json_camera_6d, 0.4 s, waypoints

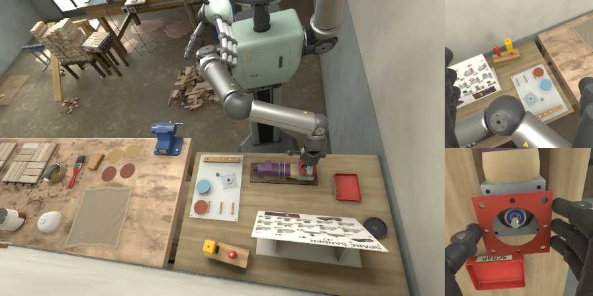R 395 81 1015, 21 46 86, 12 -89 44, 72, tips 0 -49 145, 23 41 147, 0 41 147, -23 41 147. L -41 -248 594, -21 95 23, -78 -31 54, 126, tips 0 76 145, 23 -74 147, 0 -74 147, -23 -74 147. Base. Camera 1087, -21 -48 -85
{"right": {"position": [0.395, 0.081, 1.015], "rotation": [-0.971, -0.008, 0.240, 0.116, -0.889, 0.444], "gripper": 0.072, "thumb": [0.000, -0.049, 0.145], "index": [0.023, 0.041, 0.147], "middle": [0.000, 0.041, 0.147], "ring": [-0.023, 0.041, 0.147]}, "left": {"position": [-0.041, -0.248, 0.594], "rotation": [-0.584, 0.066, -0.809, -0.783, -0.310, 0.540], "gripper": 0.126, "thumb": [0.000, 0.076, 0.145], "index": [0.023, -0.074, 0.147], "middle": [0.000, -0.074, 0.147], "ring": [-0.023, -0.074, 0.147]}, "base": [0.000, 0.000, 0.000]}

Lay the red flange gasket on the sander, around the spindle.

{"right": {"position": [0.394, 0.089, 1.031], "rotation": [-0.971, -0.008, 0.239, 0.116, -0.889, 0.444], "gripper": 0.058, "thumb": [0.000, -0.042, 0.145], "index": [0.023, 0.037, 0.147], "middle": [0.000, 0.037, 0.147], "ring": [-0.023, 0.038, 0.147]}, "left": {"position": [-0.041, -0.248, 0.594], "rotation": [-0.584, 0.066, -0.809, -0.783, -0.309, 0.540], "gripper": 0.126, "thumb": [0.000, 0.076, 0.145], "index": [0.023, -0.074, 0.147], "middle": [0.000, -0.074, 0.147], "ring": [-0.023, -0.074, 0.147]}, "base": [0.000, 0.000, 0.000]}
